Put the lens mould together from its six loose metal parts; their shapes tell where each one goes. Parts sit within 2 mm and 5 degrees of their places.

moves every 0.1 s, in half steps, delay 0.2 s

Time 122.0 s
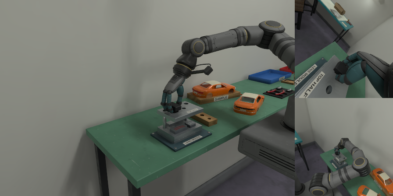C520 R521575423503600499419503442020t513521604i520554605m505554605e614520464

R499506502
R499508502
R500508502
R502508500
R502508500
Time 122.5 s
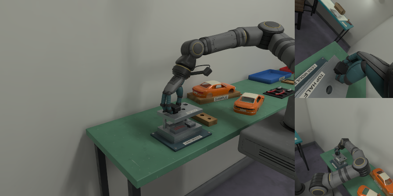C520 R521576424504600499419503442020t512521604i520554605m505554605e613521464

R502508500
hold
hold
hold
hold
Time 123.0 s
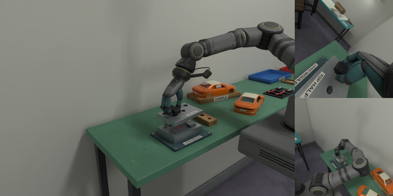C520 R521578424504600499419503442020t512522604i520555605m505554605e613521464

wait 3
R500494502
R500488500500500500500
R500484500
R500482500
hold
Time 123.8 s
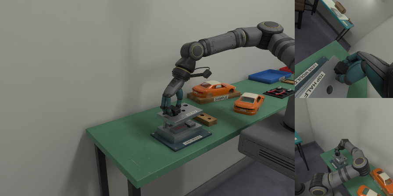C520 R521578424505600500419504442020t512522604i520554605m505554605e613521464

hold
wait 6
R502494500
hold
R502494501
hold
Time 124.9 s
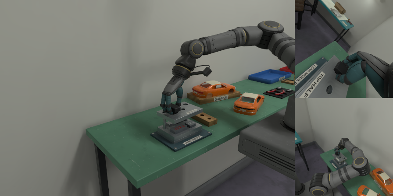C520 R521576424504600500419503442020t512521604i520554605m505554605e613520464

R502496501
hold
Ri498489496m500492497
hold
hold
R504498501499502502500
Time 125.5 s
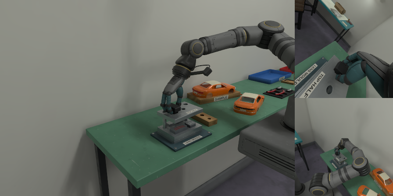C520 R521576424504600500419503442020t512521604i520554605m505554605e613520464

R504502501
R504506501
R502508501500502502500
R500510500
R500508500
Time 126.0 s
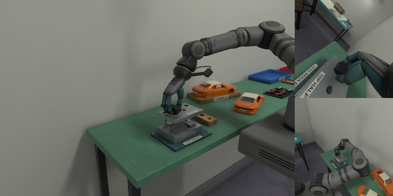C520 R521577424503600499418502443020t512521604i520554605m505554605e614520464

R500504500500500500500
hold
R502496501
hold
hold
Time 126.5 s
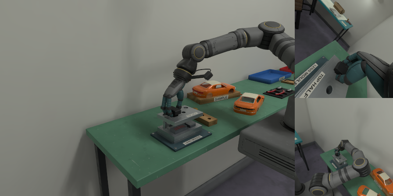C520 R521579424502600499418501443020t512521604i520554605m505553605e614520464

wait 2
R502506500
R502516500
R502524500
R500526502
R500522502e495514505
R500520502e497512505
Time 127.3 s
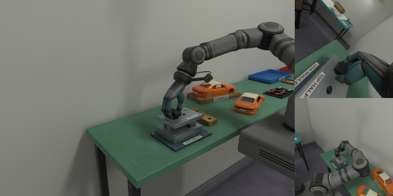C520 R521581424503600499418501443020t512521604i520554605m505553605e614521464

R500516500
R502512500
hold
hold
hold
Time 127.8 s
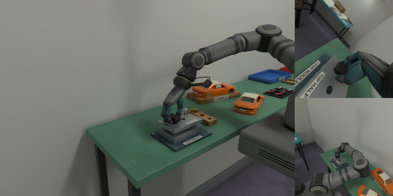C520 R521586424502600499418501443020t512521604i520554605m505553605e613523465

R500498502
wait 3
Rt501510498i499495499m500497499
Rt499500500i500499500m500499500
Rt500499500i500501500m500501500
Rt500499500i500502500m500502500
Rt500499500i500502500m500503500
R502494500t500498500i500503500m500503500
R502480500t500494500i500507500m500508500
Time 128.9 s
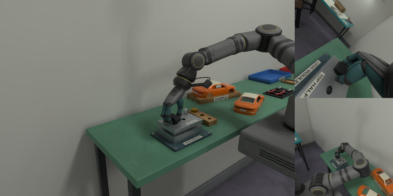C520 R521586424503600499418502443023t512519605i520556605m505555605e613523465

R503464503500502500500t501498500i500503500m500505500
R510452516500508500500t501495500i500506500m500507500
R520450532500516500500t500498500
R533460554500528500500t500498500
R546476571500538500500
